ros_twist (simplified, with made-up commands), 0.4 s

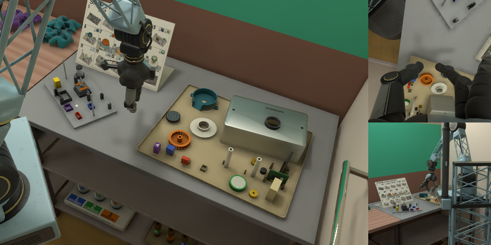R 502 256 1012, 2 4 -100, 58 82 4, 28, tips 0 -27 176, 30 122 159, 0 24 178, -30 122 159. Base. Camera 196 -561 1823, 37 59 -72, 89 -44 9

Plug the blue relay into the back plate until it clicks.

twist: {linear: {x: 0.113, y: -0.196, z: -0.024}, angular: {x: 0.01, y: 0.00, z: -0.47}}
gripper: {position: 0.029}
thumb: {thumb_x: 0.000, thumb_y: 0.000, thumb_z: 0.000}
index: {index_x: 0.000, index_y: 0.000, index_z: 0.000}
middle: {middle_x: 0.000, middle_y: 0.000, middle_z: 0.000}
ring: {ring_x: 0.000, ring_y: 0.000, ring_z: 0.000}
cmd_vel: {linear: {x: 0.000, y: 0.000}, angular: {z: 0.000}}
